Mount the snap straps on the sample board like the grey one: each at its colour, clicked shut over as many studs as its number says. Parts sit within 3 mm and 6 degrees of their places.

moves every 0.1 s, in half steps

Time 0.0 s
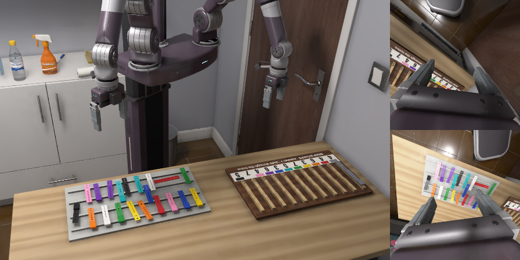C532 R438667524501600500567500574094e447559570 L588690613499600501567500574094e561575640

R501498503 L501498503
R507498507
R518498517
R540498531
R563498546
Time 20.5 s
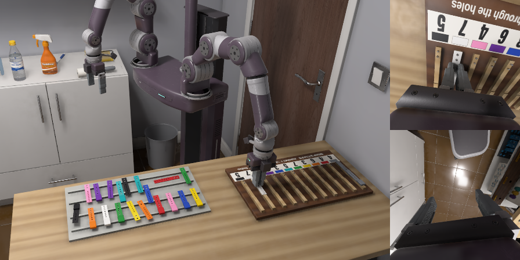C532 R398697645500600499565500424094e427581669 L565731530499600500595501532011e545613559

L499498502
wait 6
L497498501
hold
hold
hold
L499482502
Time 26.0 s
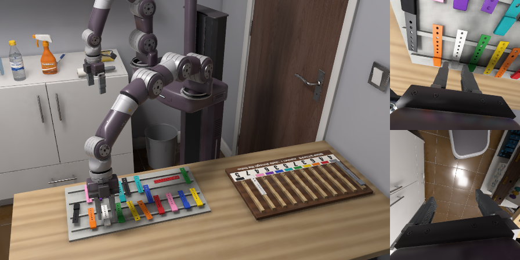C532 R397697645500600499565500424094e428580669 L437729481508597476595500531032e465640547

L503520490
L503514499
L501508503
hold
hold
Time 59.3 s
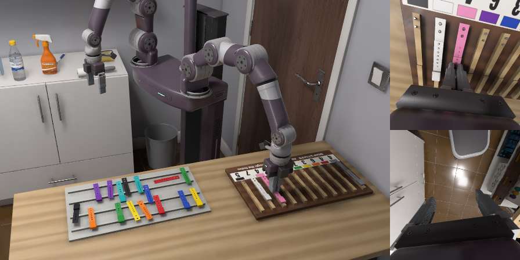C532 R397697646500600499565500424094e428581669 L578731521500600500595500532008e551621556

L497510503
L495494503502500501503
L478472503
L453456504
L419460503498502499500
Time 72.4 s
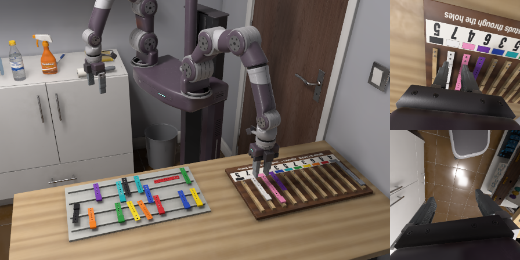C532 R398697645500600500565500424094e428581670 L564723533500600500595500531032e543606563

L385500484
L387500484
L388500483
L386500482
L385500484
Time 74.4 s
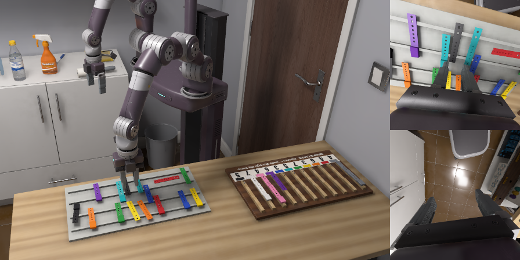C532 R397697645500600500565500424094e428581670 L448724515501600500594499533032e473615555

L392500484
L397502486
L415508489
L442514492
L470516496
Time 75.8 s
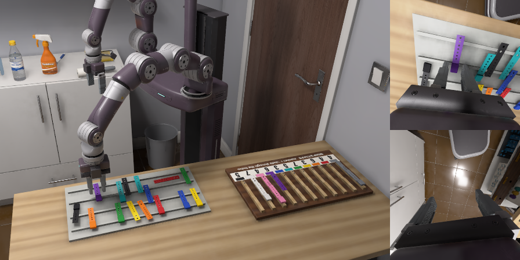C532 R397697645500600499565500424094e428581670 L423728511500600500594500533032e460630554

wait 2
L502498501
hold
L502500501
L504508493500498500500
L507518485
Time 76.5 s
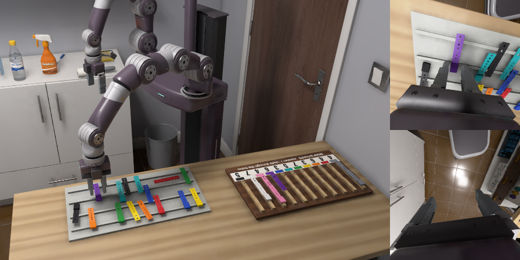C532 R397697646500600499565500424094e428581670 L424729510500600500594500534032e460630554

L504524487
L504524493
L503516499
L501506503
L499500502
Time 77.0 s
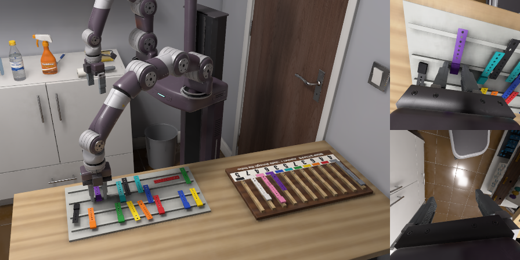C532 R397697645500600499565500424094e428581670 L425733508500600500594500534032e460635552

hold
hold
L501498503500500500468
hold
hold
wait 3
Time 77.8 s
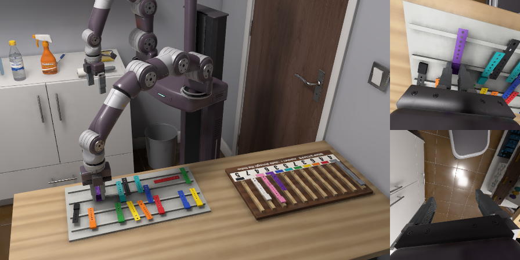C532 R397697645500600499565500424094e428581670 L424734508500600500594500534019e460635552

L502482501
L506466502
L522454503
L545456504
L577466504
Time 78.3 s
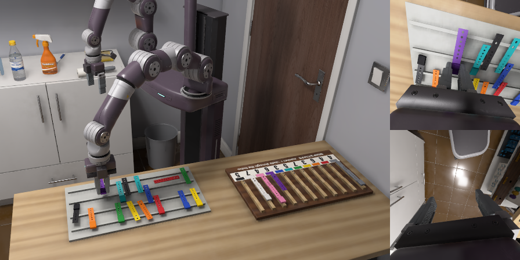C532 R397697646500600499565500424094e428581670 L431725508499600500594501534019e463627553

L603482506
L616492506
L618496507
L616498506499502497500
L616500506
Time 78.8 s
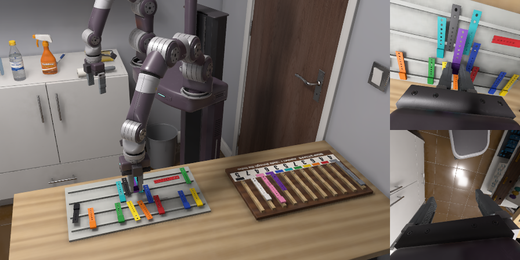C532 R397697645500600500565500424094e428581670 L460723510499600500594501533019e478615552

L618500507
L618500507
L618500507
L618500507
L618500507
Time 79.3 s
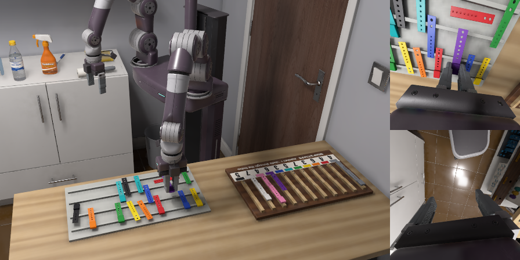C532 R397697645500600499565500424094e428581670 L490724511499600500594501533019e495609551

L618500507
L618500507
L620498507
L618498507
L617498509
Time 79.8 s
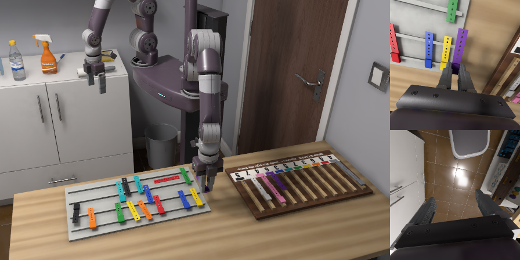C532 R397697645500600499565500424094e428581670 L520724512499600500594501533019e514608551

L618498507501502496500
L616498506
L616500506
L617500509
L617498509
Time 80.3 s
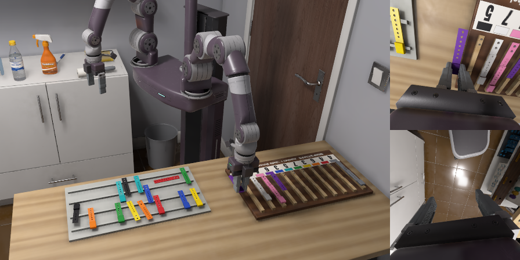C532 R398697645500600499565500424094e428581670 L549724514499600500595501532019e532611553

L617498509
L617500509
L618500507
L616500506
L609500506
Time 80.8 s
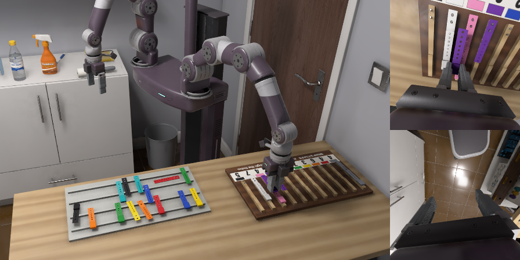C532 R398697645500600499565500424094e428581670 L579724515499600500595501532019e548618556

L590500506
L568504505499502497500
L541506503
L518506502
hold
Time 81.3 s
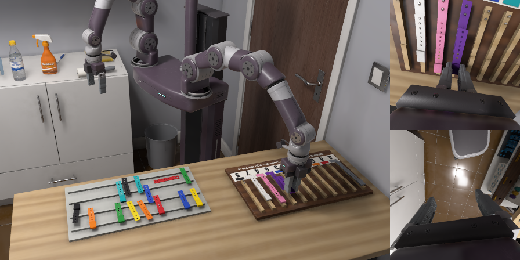C532 R398697645500600499565500424094e428581670 L592726516500600500595500531019e556625557

L500500500
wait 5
L497498501
L496498501
hold
hold
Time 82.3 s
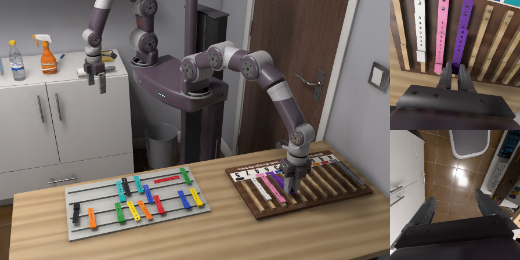C532 R398697645500600499565500424094e428581670 L591726515500600500595500531019e556625557

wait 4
L499506502
L501516503500498500500
L501520503
L499516502
L497508501500500500500
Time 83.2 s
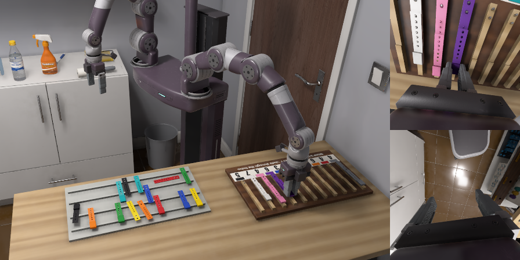C532 R398697645500600499565500424094e428581670 L592730516499600500595500532019e557628556

L499504502500500500510
L499502502500500500509
hold
hold
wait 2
L499488502
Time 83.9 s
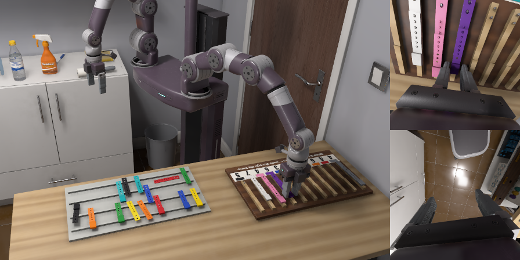C532 R398697645500600499565500424094e428581670 L591731516499600500595500532028e557629556

L498478506
L492480525
L484488543500500500481
L481496553
L484498549
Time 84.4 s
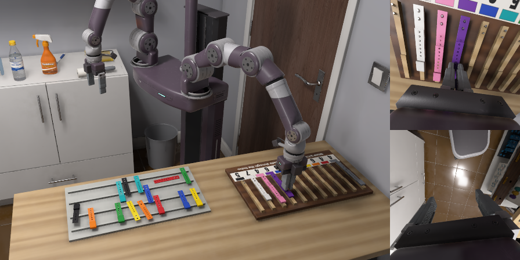C532 R398697646500600500565500424094e428581670 L589728523500600500595500532008e556622560

L488504538
L492506525
L494506513
L499504504500502500500
L499510502
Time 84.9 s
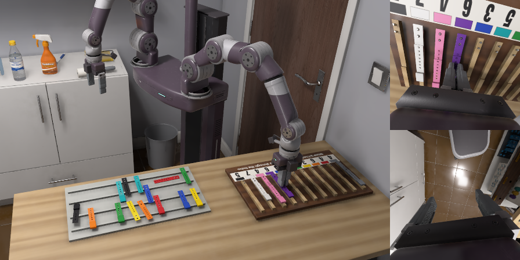C532 R398697645500600500565500424094e428581670 L587729528499600500595501532008e556620562

L499518502
L497520503
L497526503
L497528503
L497528503
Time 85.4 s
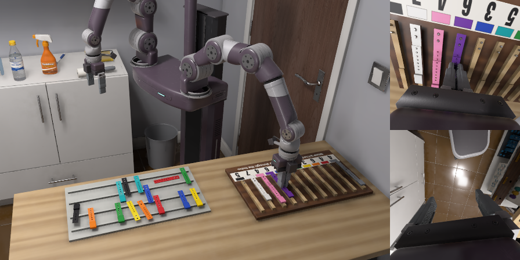C532 R397697646500600499565500424094e428581669 L587731529500600500595500531008e556621561

hold
hold
L497512503
L492494504501500503503
L478474503
L457456503
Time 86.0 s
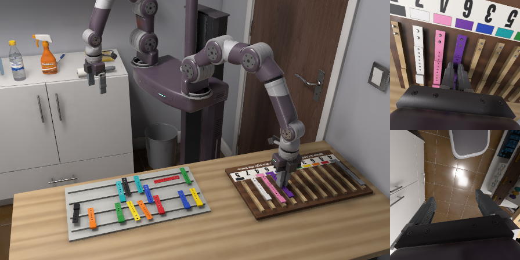C532 R398696645499600500565500424094e428581670 L586729529499600501595501531011e555619562

L425458503
L398476503
L384490500500500500500
L382498500
L382500500
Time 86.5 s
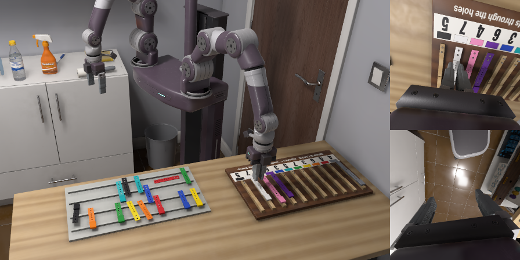C532 R398697645500600500565500424094e428581670 L561724529500600500595500531011e541608561

L382500502
L381498503
L381498503
L380500501
L380500499
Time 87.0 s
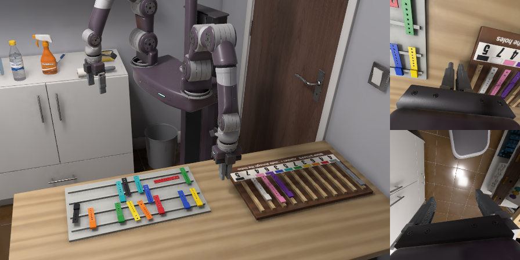C532 R398697645500600500565500424094e428581670 L531724529500600500595499532011e523603558

L382500502
L381500503
L381498503
L380498501
L380498501
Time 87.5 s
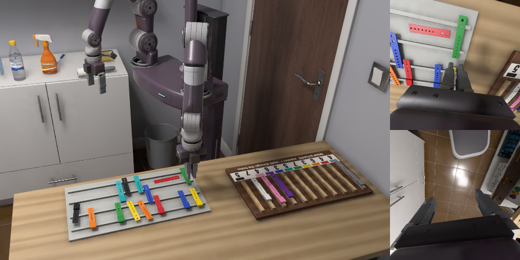C532 R397697645500600500565500424094e428581670 L501724529501600500595499531011e503603558

L380498501
L382498502
L381500503
L384500502
L388502502
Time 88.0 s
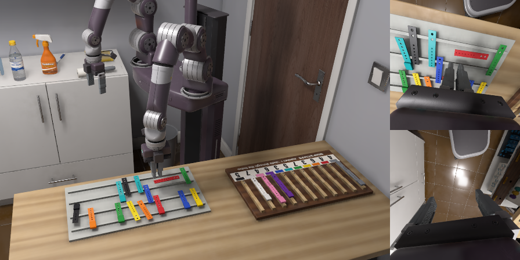C532 R397697645500600500565500424094e428581670 L470724529501600500595499532011e484605560

L409508502
L434516502
L466516502499500504500
L489514501
hold
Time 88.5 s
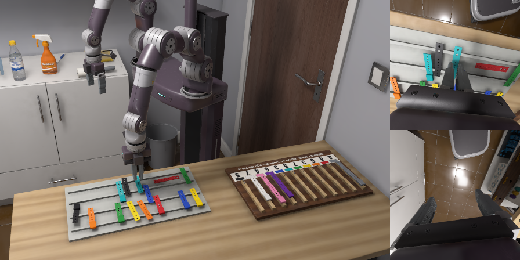C532 R397697645500600499565500424094e428581670 L456728530500600500595500532011e475610560

hold
hold
L499498502
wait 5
L504498501
hold
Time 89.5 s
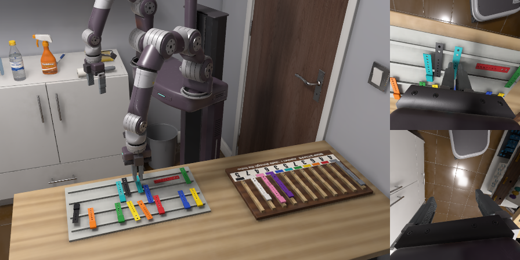C532 R397697645500600499565500424094e428581670 L456728530500600500595500531011e475610560

hold
hold
L499510508
L498520512
L499522510
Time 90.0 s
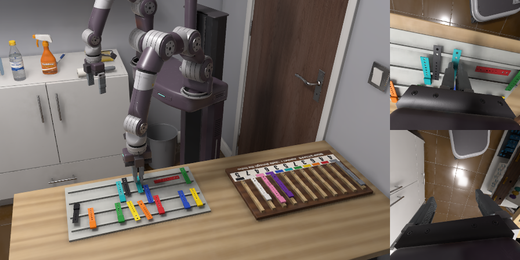C532 R397697645500600499565500424094e428581670 L456731531500600500595500532011e474612559

L499518504
L499512502
L499506502
hold
hold
L501500503500500500489
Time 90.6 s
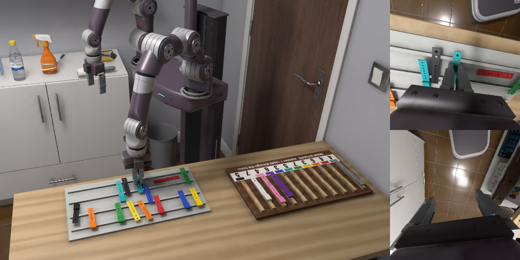C532 R397697645500600499565500424094e428581670 L456733531500600500595500532011e473614558

hold
hold
hold
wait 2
L502484501
L506466502
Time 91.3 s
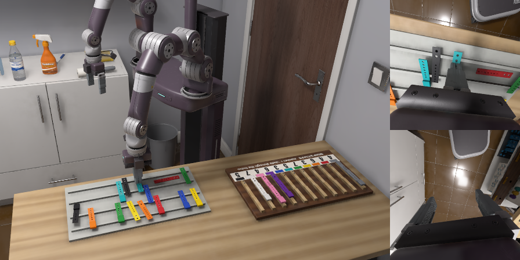C532 R397697645500600500565500424094e428581670 L456731531500600500595500532002e474613559

L528454503
L556456508
L587470509
L608486510
L619496509
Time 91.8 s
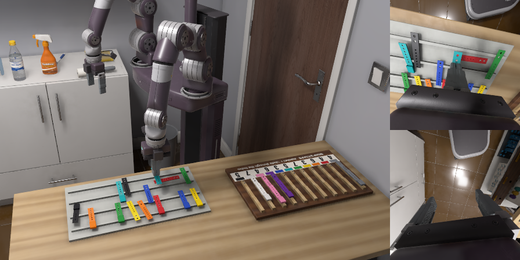C532 R397697646500600499565500424094e428581670 L475724533499600500595501531002e485604561

L621498510
L623500510
L622500512
L622500512
L622500512
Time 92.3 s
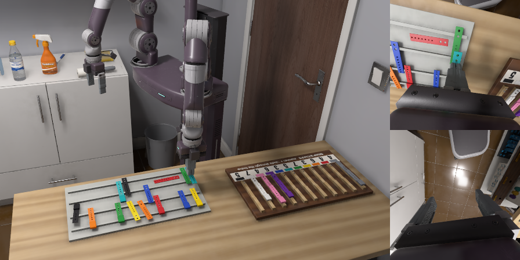C532 R397697645500600499565500424094e428581670 L506724535498600500595502532002e505601560

L622500512
L622500514
L622500514501500496500
L622498512
L620498512
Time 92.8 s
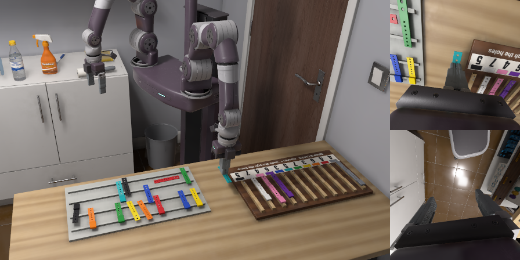C532 R397697645500600499565500424094e428581670 L537724538498600500595502532002e526602562

L622500514
L622500512499500496500
L622500512
L620498512
L620498512
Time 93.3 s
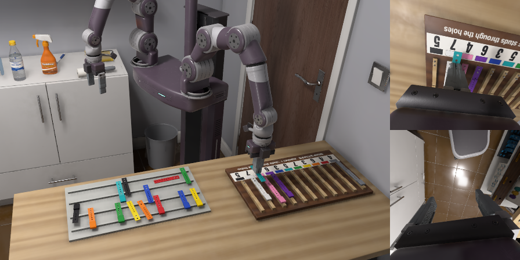C532 R398697645500600499565500424094e428581670 L568724540499600500595501532002e544606567

L620500512
L620500514
L618500513
L614500512
L596504510
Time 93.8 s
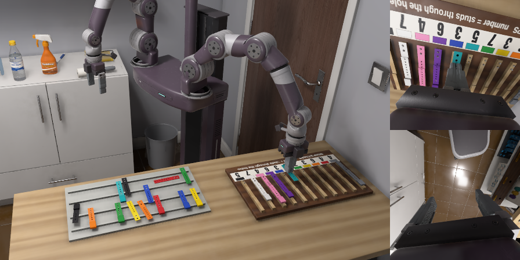C532 R398697646500600499565500424094e428581670 L597725543499600500595501532002e560615571

L571510508
L541512505
L514512502
hold
hold
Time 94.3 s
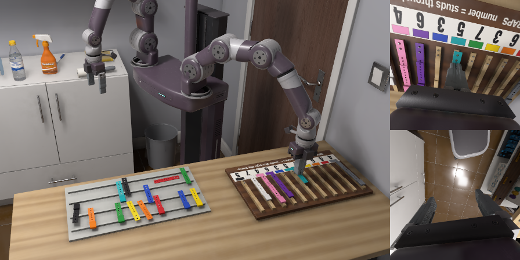C532 R398697646500600499565500424094e428581670 L605728543500600500595500532002e565621572

hold
hold
hold
hold
hold
L498498499
hold
hold
L497498501
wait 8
L497506501
L496516501
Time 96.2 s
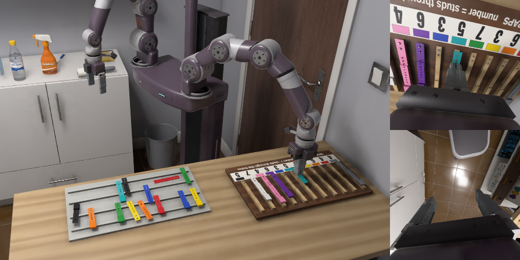C532 R398697646500600499565500424094e428581670 L604728543500600500595500532002e565621572

L496524501
L496524501
L496522501
L495524503
L495526503501500503500
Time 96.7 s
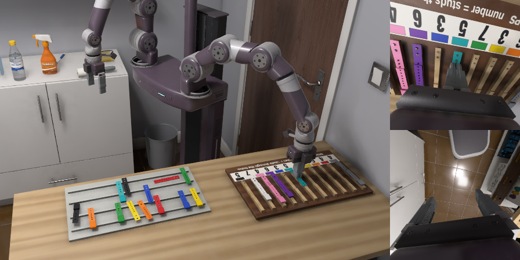C532 R397697646500600499565500424094e428581669 L604731543501600499595500532002e566624571

L495528503
hold
hold
L495520503
L495512503
L497506501
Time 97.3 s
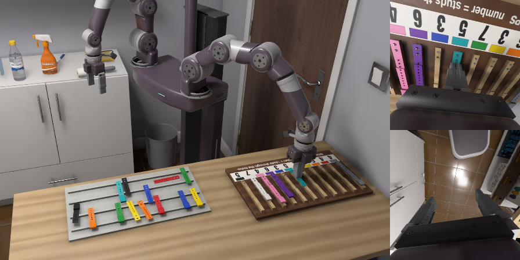C532 R398697646500600499565500424094e428581669 L604731543500600499595500532002e566623571

L497500501
L497498501
L497496501500500500510
L497496501500500500509
hold
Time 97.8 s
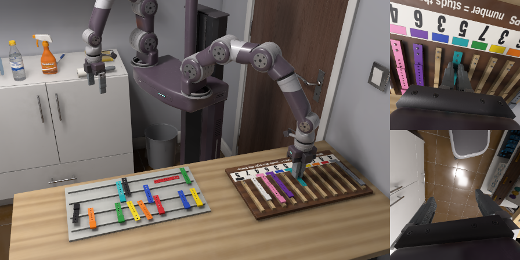C532 R398696645500600499565500424094e428581670 L604731543499600499595501532011e565623571

hold
hold
hold
L499484502
L496470501
L476462496
